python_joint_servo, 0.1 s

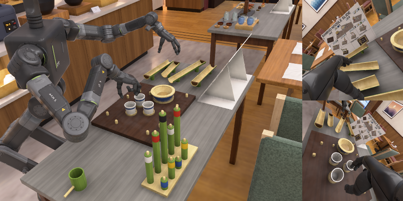R joints 50 35 -52 131 38 -94 45, 403 -79 149, 0 0 -100, 91 41 0, 54, tips 15 12 125, 24 81 125, 6 81 126, -10 40 66, -22 39 59. L joints 60 47 -35 77 64 -74 -7, 610 354 174, 0 0 -100, -93 36 0, 96, tips 15 12 123, 21 -106 124, 4 -106 125, -13 -107 122, -28 -104 102. Torso joints 256. Base. Camera 566 -1156 801, -5 84 -54, 100 1 -6
right.servo_j([0.876, 0.611, -0.908, 2.287, 0.660, -1.633, 0.793])
right.gripper.move(0.054)
right.move_thumb(0.015, 0.012, 0.125)
right.move_index(0.024, 0.081, 0.125)
right.move_middle(0.006, 0.081, 0.126)
right.move_ring(-0.010, 0.040, 0.066)
right.move_little(-0.022, 0.039, 0.059)
left.servo_j([1.044, 0.815, -0.605, 1.343, 1.119, -1.283, -0.128])
left.gripper.move(0.096)
left.move_thumb(0.015, 0.012, 0.123)
left.move_index(0.021, -0.106, 0.124)
left.move_middle(0.004, -0.106, 0.125)
left.move_ring(-0.013, -0.107, 0.122)
left.move_little(-0.028, -0.104, 0.102)
torso.move(0.256)
base.move(0.000, 0.000, 0.000)

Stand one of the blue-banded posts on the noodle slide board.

right.servo_j([0.927, 0.759, -0.763, 2.314, 0.854, -1.639, 0.747])
right.gripper.move(0.048)
right.move_thumb(0.015, 0.013, 0.125)
right.move_index(0.024, 0.080, 0.125)
right.move_middle(0.006, 0.080, 0.126)
right.move_little(-0.021, 0.040, 0.059)
left.servo_j([1.045, 0.816, -0.605, 1.345, 1.119, -1.285, -0.126])
